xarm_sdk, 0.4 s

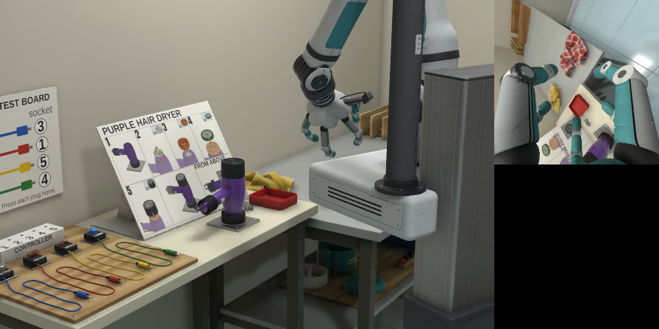R 463 -112 246, 35 -60 -71, 20 79 -57, 97, tips 0 -59 147, 53 -17 147, 32 44 147, -32 44 147, -53 -17 147. Camera -1032 1162 706, 80 -54 -27, -56 -83 0
arm.set_servo_cartesian([463.2, -112.4, 245.7, -141.2, 23.6, -176.1])
arm.set_gripper_position(520)
arm.move_thumb(0.0, -59.2, 147.0)
arm.move_index(52.7, -17.3, 147.0)
arm.move_middle(32.3, 44.4, 147.0)
arm.move_ring(-32.3, 44.4, 147.0)
arm.move_little(-52.7, -17.2, 147.0)

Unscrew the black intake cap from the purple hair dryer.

arm.set_servo_cartesian([482.6, -81.5, 249.0, -178.5, 33.5, -224.4])
arm.set_gripper_position(422)
arm.move_thumb(0.0, -53.0, 147.0)
arm.move_index(51.2, -16.5, 146.8)
arm.move_middle(31.1, 42.8, 145.8)
arm.move_ring(-31.1, 42.8, 145.8)
arm.move_little(-51.2, -16.5, 146.8)
